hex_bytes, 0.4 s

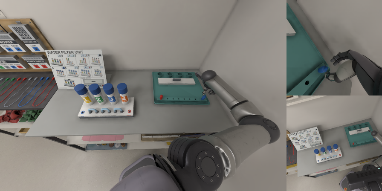R 449 522 430, 0 100 -1, 99 0 16, 33, tips 13 16 104, 20 62 105, 5 62 105, -8 34 55. Base. Head -31 52. Camera 613, 0 78 62, 100 0 0

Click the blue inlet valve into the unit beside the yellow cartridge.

80A81893D7FE81B80196D800800800800800800800800800800800800800800800800800
